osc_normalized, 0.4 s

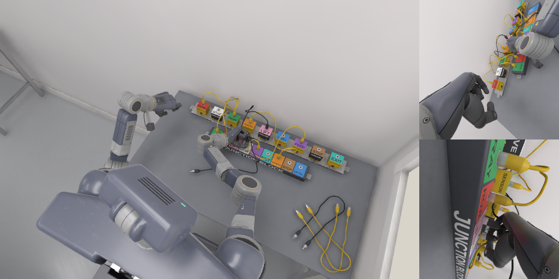R 624 -48 59, 18 -89 -42, 98 21 0, 1, tips 14 35 105, 18 57 108, 6 45 63, -10 43 56, -22 42 50. L 521 292 228, 24 14 -96, -77 64 -9, 10, tips 17 -29 106, 17 -65 108, 6 -43 74, -10 -40 66, -22 -39 60. Base. Camera -14 -200 1236, 42 24 -87, 45 -89 -3

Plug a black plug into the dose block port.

[0.003, 0.006, 0.057, 0.000, 0.000, 0.000, 1.00, -0.007, -0.022, 0.020, -0.008, 0.021, 0.019, 0.000, 0.000, 0.000, 0.000, 0.000, 0.000, 0.000, 0.000, 0.000, 0.000, 0.000, 0.000, 0.000, 0.000, 0.000, 0.79, 0.000, 0.000, 0.000, 0.000, 0.000, 0.000, 0.000, 0.000, 0.000, 0.000, 0.000, 0.000, 0.000, 0.000, 0.000, 0.000, 0.000, 0.000]
